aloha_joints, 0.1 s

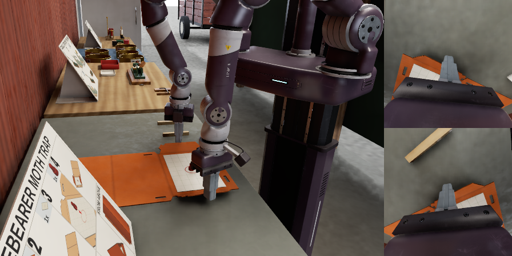R joints 24 38 58 110 3 -26 -69, 208 -261 32, -1 -2 -100, -67 74 0, 0. L joints -25 49 36 91 -10 4 -62, 367 49 32, 1 1 -100, 99 -12 1, 0. Torso joints 878. Base. Camera 890 527 498, -63 -67 -38, -74 67 4
[-0.434, 0.861, 0.629, 1.581, -0.178, 0.065, -1.080, 0.00, 0.420, 0.668, 1.012, 1.915, 0.052, -0.448, -1.205, 0.00, 0.878, 0.000, 0.000, 0.000]

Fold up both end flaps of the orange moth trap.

[-0.457, 0.874, 0.576, 1.631, -0.045, 0.057, -1.192, 0.00, 0.396, 0.651, 1.007, 1.928, 0.003, -0.438, -1.140, 0.00, 0.877, 0.000, 0.000, 0.000]
